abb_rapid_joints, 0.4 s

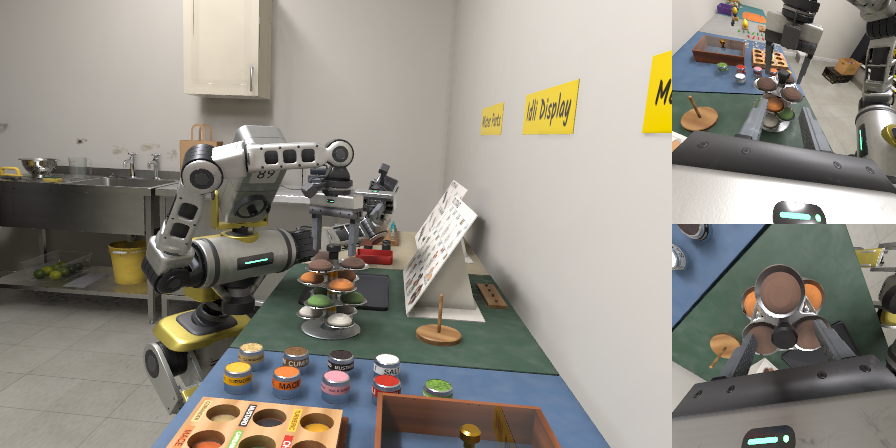R joints 150 2 -123 69 -26 95 128, 393 0 192, 0 0 -100, -97 -23 0, 80. L joints 110 87 -65 124 -34 55 -22, 320 177 239, 35 -89 -27, -93 -37 0, 45. Torso joints 190. Base. Camera 1158 -810 441, -68 72 -17, 72 69 4
T_ROB_R: MoveAbsJ [150.4,2.1,-122.7,69.0,-25.6,95.1,127.6], vmax, fine, tool0;
T_ROB_R: g_MoveTo 79.7;
T_ROB_L: MoveAbsJ [110.3,87.5,-65.4,124.3,-34.2,54.9,-21.6], vmax, fine, tool0;
T_ROB_L: g_MoveTo 44.5;
Set_torso [189.9];
Set_base [0.0,0.0,0.0];

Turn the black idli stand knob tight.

T_ROB_R: MoveAbsJ [150.6,1.5,-122.3,66.3,-25.4,97.5,127.0], vmax, fine, tool0;
T_ROB_R: g_MoveTo 79.6;
T_ROB_L: MoveAbsJ [110.3,87.5,-65.5,124.3,-34.2,54.9,-21.6], vmax, fine, tool0;
